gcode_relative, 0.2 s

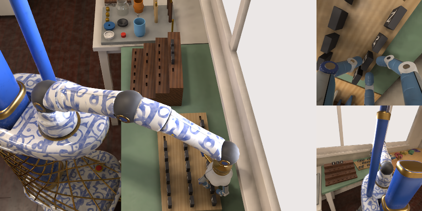R 684 -17 64, 0 0 -100, 93 38 0, 31, tips 0 -23 146, 20 12 147, -20 12 147. Base. Camera 638 -535 1218, -19 55 -81, 94 33 1

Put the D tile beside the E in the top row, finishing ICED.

G91 G1 X0.3 Y0.8 Z-10.6 A0.0 B0.0 C0.0 S22.6
M100 (thumb) 0.0 5.4 -0.1
M100 (index) -4.4 -2.9 -0.1
M100 (middle) 5.0 -3.2 -0.2
